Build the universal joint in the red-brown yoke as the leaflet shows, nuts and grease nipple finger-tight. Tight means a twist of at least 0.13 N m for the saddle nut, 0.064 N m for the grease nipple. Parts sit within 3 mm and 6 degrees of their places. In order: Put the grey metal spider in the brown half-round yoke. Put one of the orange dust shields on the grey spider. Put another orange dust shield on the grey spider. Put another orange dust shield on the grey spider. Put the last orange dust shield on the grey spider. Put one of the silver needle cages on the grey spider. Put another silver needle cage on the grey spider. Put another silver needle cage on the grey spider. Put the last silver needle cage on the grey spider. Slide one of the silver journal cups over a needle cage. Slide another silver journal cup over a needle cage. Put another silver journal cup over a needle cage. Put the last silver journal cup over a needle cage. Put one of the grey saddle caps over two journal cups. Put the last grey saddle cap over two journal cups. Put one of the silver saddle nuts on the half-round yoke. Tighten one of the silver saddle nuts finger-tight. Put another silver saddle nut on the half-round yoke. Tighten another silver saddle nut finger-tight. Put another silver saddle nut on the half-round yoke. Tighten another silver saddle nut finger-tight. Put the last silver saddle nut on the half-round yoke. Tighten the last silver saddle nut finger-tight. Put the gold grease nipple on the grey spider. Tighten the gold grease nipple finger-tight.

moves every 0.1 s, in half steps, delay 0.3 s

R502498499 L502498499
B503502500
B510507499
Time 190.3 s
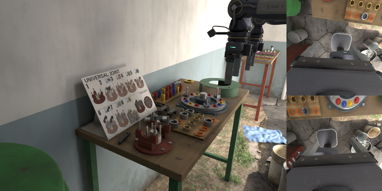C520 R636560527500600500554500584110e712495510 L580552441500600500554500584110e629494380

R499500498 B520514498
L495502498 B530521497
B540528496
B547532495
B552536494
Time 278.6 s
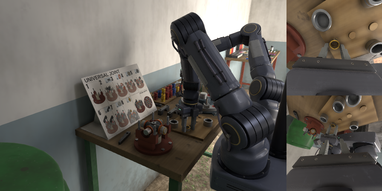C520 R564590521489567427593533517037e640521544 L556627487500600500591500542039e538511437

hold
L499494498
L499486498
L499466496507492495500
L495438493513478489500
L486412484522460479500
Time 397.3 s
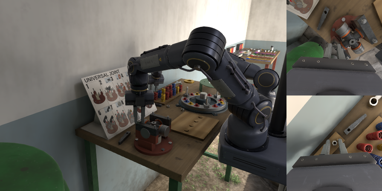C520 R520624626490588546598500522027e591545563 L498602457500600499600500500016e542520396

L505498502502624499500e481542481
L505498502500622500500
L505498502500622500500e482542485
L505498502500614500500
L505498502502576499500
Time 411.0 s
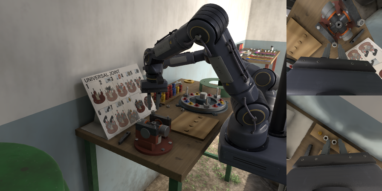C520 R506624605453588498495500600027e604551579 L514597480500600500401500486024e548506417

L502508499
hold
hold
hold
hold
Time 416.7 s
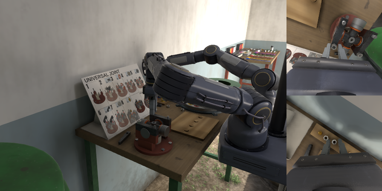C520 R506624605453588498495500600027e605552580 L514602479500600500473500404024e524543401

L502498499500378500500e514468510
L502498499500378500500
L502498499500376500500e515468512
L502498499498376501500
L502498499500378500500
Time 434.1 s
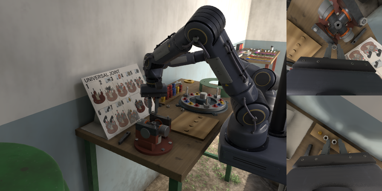C520 R506624605453588498495500600027e605552580 L514602479500600501401500490016e546507417

L504500499500620500500e478522485
L504500499500620500500
L504500499500624500500e476526485
L504500499500626500500
L504500499500626500500e476528485
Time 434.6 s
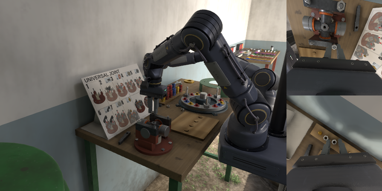C520 R506624605453588498495500600027e605552580 L514602479500600501421500561016e544510414

L504500499500622500500
L504500499500624500500e475532483
L504500499500624500500
L504500499500626500500e475536483
L504500499500624500500
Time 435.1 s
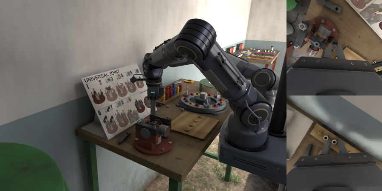C520 R506624605453588498495500600027e605552580 L514602479500600500517500598016e539515410

L503500497500626500500e474538486
L503500497500624500500
L503500497500624500500e474542488
L502500499500622500500
L502500499500622500500e477542489
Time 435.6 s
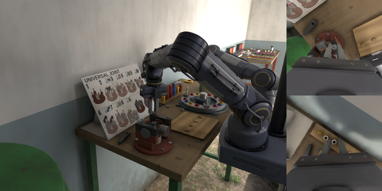C520 R506623605453588498495500600027e605552580 L514602479500600500596500528016e534523406

L502500499500624500500
L501500497500626500500e478544491
L501500497500624500500
L501500497500624500500e479544495
L502500499500622500500
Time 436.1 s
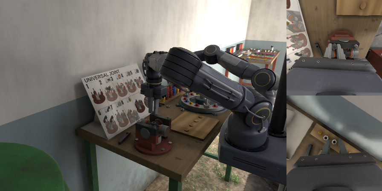C520 R506624605453588498495500600027e605552580 L514602479500600500570500428016e528533403

L502500499500626500500e482542498
L502500499500600500500
L502500499500552500500
hold
hold
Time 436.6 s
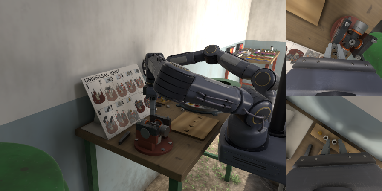C520 R506624605453588498495500600027e605552580 L514602479500600500469500405016e524543402

L502500499500500500510
L502500499500500500508
hold
hold
L504498499500492500500
L504498499500454500500e503492501
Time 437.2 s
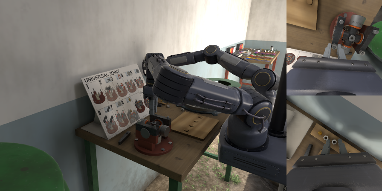C520 R506624605453588498495500600027e605552580 L514602479500600500457500410025e523545402

L502498499500410500500
L502498499500386500500e512468504
L502498499500384500500
L502498499500382500500e513466508
L502498499500382500500
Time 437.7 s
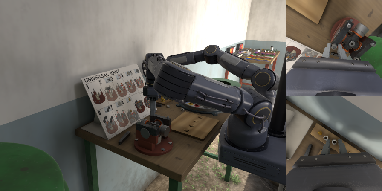C520 R506624605453588498495500600027e605552580 L514602479500600500497500400024e524542402

L502498499500380500500e514468510
L502498499500382500500
L502498499500384500500e515468512
L502498499500384500500
L502498499500380500500e515470514
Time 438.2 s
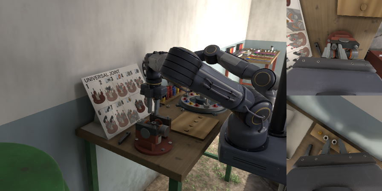C520 R506624605453588498495500600027e605552580 L514602479500600500586500448024e528533403

L504498499500380500500
L504498499500382500500e516472516
L502498499498384501500
L502498499500382500500e515476518
L502498499500382500500
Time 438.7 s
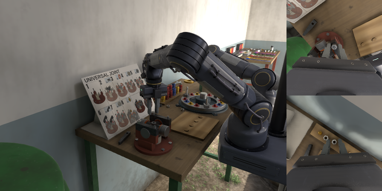C520 R506624605453588498495500600027e605552580 L514602479500600500588500548024e533524406

L502500499500384500500
L502498499500382500500e515478518
L502498499500382500500
L502498499500392500500
L502498499500430500500
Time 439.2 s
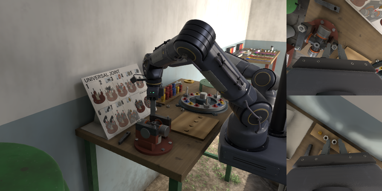C520 R506624605453588498495500600027e605552580 L514602479500600499502501600024e538516410

L502498499501470502500
Le495506498
hold
hold
L502498499500502500485
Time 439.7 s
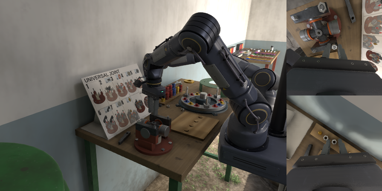C520 R506624605453588498495500600027e605552580 L514602479500600500442500582024e542512413

hold
hold
hold
L501500497500508500500
L501500497500548500500
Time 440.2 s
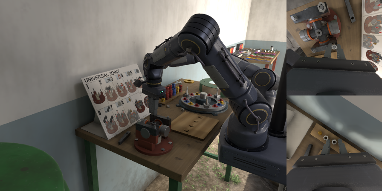C520 R506624605453588498495500600027e605552580 L514602479500600500443500582017e541512413

L501500497500592500500
L501500497500618500500e478526485
L501500497500622500500
L502500499500622500500e475532483
L502500499500624500500
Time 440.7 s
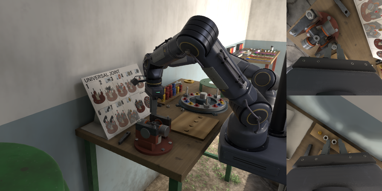C520 R506624605453588498495500600027e605552580 L514602479500600500482500598016e540514412

L502500499500622500500e476536485
L502500499500622500500
L502500499500622500500e474538486
L502500499500624500500
L502500499500624500500e476540487
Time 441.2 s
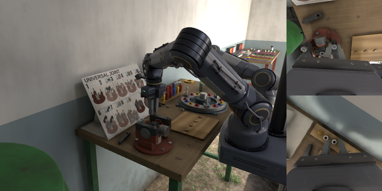C520 R506624605453588498495500600027e605552580 L514602479500600500578500562016e535521407

L502500499500622500500
L502500499500624500500e477542489
L502500499500620500500
L502500499500624500500e478544491
L502500499500624500500
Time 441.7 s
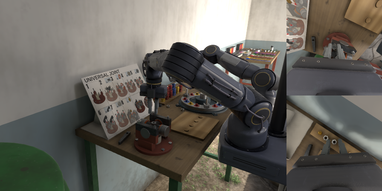C520 R506624605453588498495500600027e605552580 L514602479500600500592500460016e530530404

L504500499500624500500e481544494
L504500499500622500500
L504500499500624500500e482542498
L504500499500616500500
L504500499500574500500
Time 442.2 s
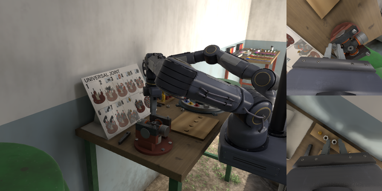C520 R506624605453588498495500600027e605552580 L514602479499600500507500400016e525540402

hold
hold
hold
L502500499500502500510
L502500499500502500507
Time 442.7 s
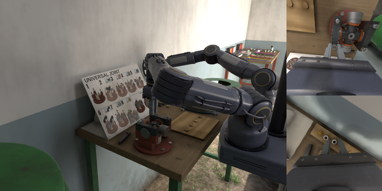C520 R506624605453588498495500600027e605552580 L514602479499600500445500416017e523546401

hold
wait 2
L502498499
R502500499 L502494499
R502504499 L502490499
R502512499 L502480499
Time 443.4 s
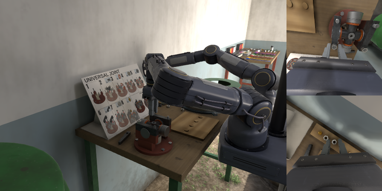C520 R506624605453588498495500600027e605552580 L514603479499600500445500417024e523546401

R504516499 L502468499
R504516499 L502462499e501492504
R502510499 L502468499e501496502
R502506499 L502480499e501494504
hold
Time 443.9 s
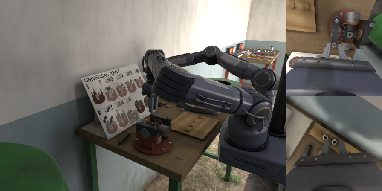C520 R506626605453588498495500600027e605553580 L514598479499600500444500417024e523544401

hold
hold
hold
R501498497498500501474
hold
hold
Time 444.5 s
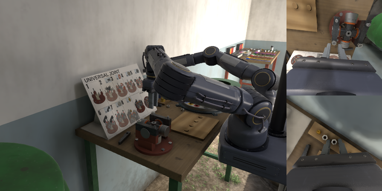C520 R506628605453588498495500600027e605554580 L514594479499600500444500417024e524543402

hold
hold
hold
R502494499 L501498496500492500500
R502490499 L500496489500478500500
R504474501 L496494476500452500500
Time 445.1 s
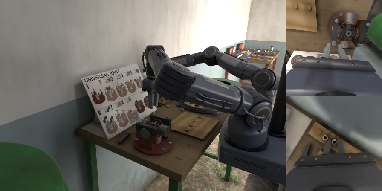C520 R506628605453588497495500600019e605554580 L514595479499600500444500417024e524543402

R508458499 L491492463500424500500e525476470
R519438493 L488490453500402500500e534470465
R534426482 L488490449500392500500e540464464
R545420459 L488490447500388500500e546458467
R549424430 L488488447500386500500e547454471
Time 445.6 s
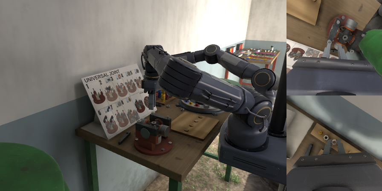C520 R507622605453588497495500600019e606551580 L512594474500600500482500402024e527539398

R543436400499496498500 L487488445500386500500e549454476
R533450384499494498500 L488490447500388500500e549456483
R523458373499490498500 L486490448500386500500e551456488
R515464369499488498500 L486490448500388500500e549456495
R510468367499486498500 L486490448498388501500e549456500
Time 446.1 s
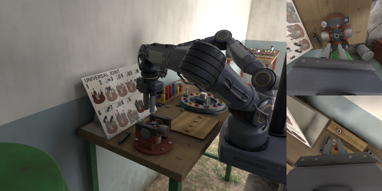C520 R517604588453588497493500600019e617531578 L508591460500600500573500432024e539528389

R508472368500484500500 L488490447498390501500e546458505
R506474366500484500500 L488488449500388500500e545460507
R503478363499484498500 L488488447500386500500e543462513
R500478362499484498500 L488490447500386500500e539464516
R501482364500484500500 L488490447500388500500e534468518
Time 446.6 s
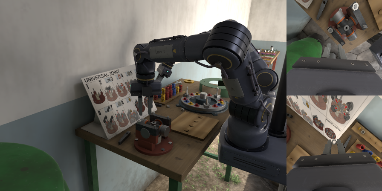C520 R520596555455589492482500598019e620517567 L504589447500600499597500524024e553517388

R500482367498484501500 L488488449500390500500e528472518
R499486365498484501500 L489490451500392500500e523478517
R496486363498486501500 L490492459500410500500
R497488365500486500500 L494494472500438500500
R496490362500484500500 L498494484498462501500
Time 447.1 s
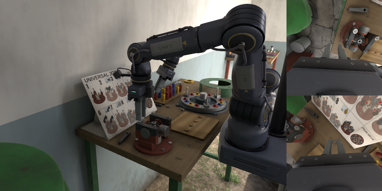C520 R519591519457589485469500595019e614511556 L500587433501600500531500595024e563507392

R496492363499484503500
R494494364499486503500
R494498362499486503500
R493506367499488503500
R493514367498490501500
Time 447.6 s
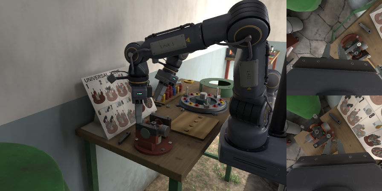C520 R517589484459589480456500590019e604511540 L498586428500600500490500600024e566504395

R495524383498494501500
R495536408
R497538444501498502500
R500528477
R502514493
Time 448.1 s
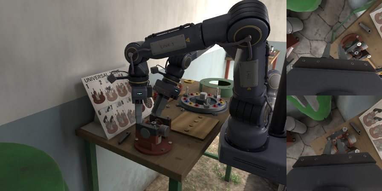C520 R515593452460589476449501586019e593516519 L498586428500600500491501600024e566504395

R503504501498500501500
hold
hold
hold
hold
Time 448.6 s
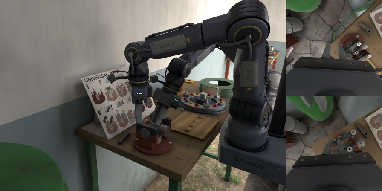C520 R514598446460588476449500586019e590519513 L499586428500600499491501600024e566504395

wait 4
R505500502
R505502502502500499500
R503502501
R502504499
R503506501e494508502
R503508501e493508505
R503508501
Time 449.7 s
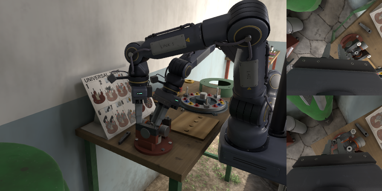C520 R514599447460589476449500586019e590519513 L499586428500600500491501600024e566504395

hold
R503502501
hold
hold
R503502501500500500510 L503498501
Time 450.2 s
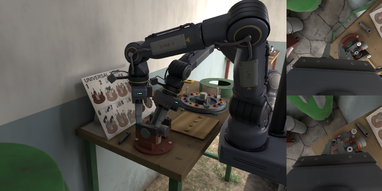C520 R514600447460589476448500586019e589520513 L499586428500600500491501600024e566504395

R503502501500500500508
hold
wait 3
R504494501
R504490501
R503478501
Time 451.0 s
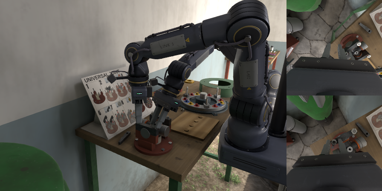C520 R514601447460589476448500586027e588521513 L498586428500600500491501600024e566504395

R503460503
R504446518 L505498502500492500500
R506440542 L509498507500482500500
R509448573500502500500 L514500516500460500500
R513464602 L521502524500434500500
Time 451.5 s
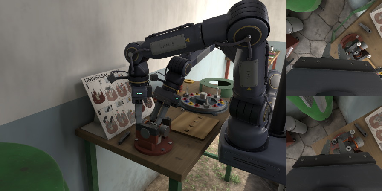C520 R514595447460589476448500586027e590519514 L498586428500600500490501600024e566504395

R514480622501504502500 L528504531500414500500e513486519
R513490633501506502500 L531506534500402500500e513486519
R514498631501508502500 L532506535500400500500e510488518
R511504634499510503500 L531508534500398500500e510488518
R512508629499508503500 L531508534501402502500e509490514
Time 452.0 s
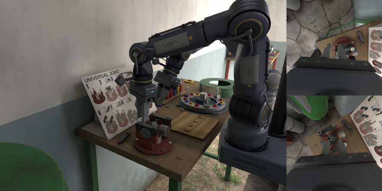C520 R516586471459588477450500587027e598512529 L503587433501600500443501582024e567502398

R510508630500508500500 L530510532500404500500e507492513
R509510633500510500500 L528512532500402500500e501496510
R509514633501510502500 L526516531500404500500e496500508
R508516631499508503500 L521520524500414500500e492502503
R505516630499508503500 L519526517500430500500e487506498
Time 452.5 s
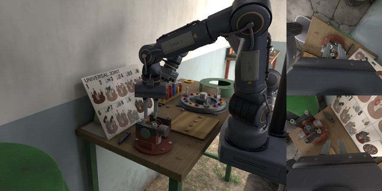C520 R519587504456588480457500590027e610510548 L510589442500600500400500508024e570499403

R503516628499508503500 L512528511500454500500
R501520629501508502500 L506522506500476500500
R500522632501510502500 L503514503
R499524630501510502500
R497526628499508503500
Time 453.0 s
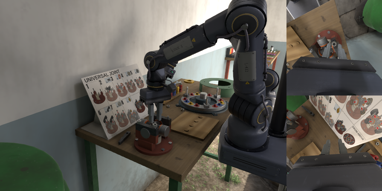C520 R520592538453586482464500593027e619514563 L514596447500600500414501449024e568500403

R494530627499508503500
R487534625499508503500e495560546
R481538621501508502500e486568543
R471544610501506502500e470576534
R457552600501504502500
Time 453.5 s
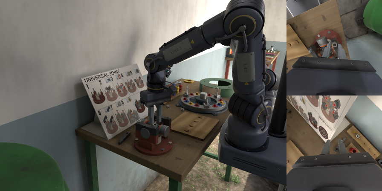C520 R518599572450586485471500596027e623524575 L514597447500600500415500448024e567500403

R448558574
R443560543
R450556515
R464550500
R480538497
